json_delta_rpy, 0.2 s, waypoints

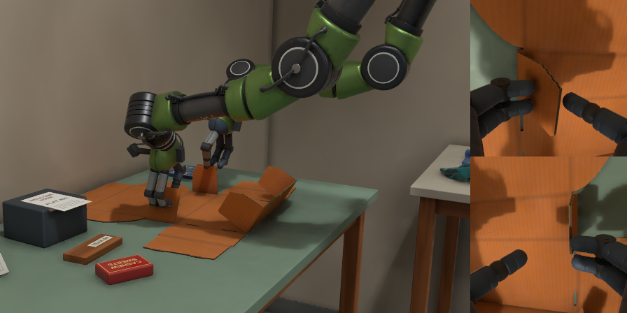R 592 -87 77, 16 18 -97, 6 -98 -18, 44, tips 0 -31 130, 12 30 131, -12 31 131. L 610 88 39, 4 -21 -98, 1 -98 21, 28, tips 0 23 130, 12 -22 131, -12 -23 131. Base. Camera -48 1309 455, 37 -90 -22, -92 -39 3

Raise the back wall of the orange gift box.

{"right": {"position": {"x": -53.1, "y": 23.6, "z": -9.8}, "rotation": {"roll": -7.0, "pitch": 0.0, "yaw": -1.5}, "thumb": {"thumb_x": 0.0, "thumb_y": -0.5, "thumb_z": 0.3}, "index": {"index_x": 0.0, "index_y": 0.2, "index_z": 0.7}, "middle": {"middle_x": 0.0, "middle_y": -0.6, "middle_z": 0.0}}, "left": {"position": {"x": -1.1, "y": 26.4, "z": -3.1}, "rotation": {"roll": 8.0, "pitch": 6.5, "yaw": 0.5}, "grip": 0.16, "thumb": {"thumb_x": 0.0, "thumb_y": -5.0, "thumb_z": 0.0}, "index": {"index_x": 0.0, "index_y": 5.0, "index_z": 0.0}, "middle": {"middle_x": 0.0, "middle_y": 6.0, "middle_z": 0.0}}, "base": {"forward": 0.1, "left": 0.1, "turn_left": 0.0}}
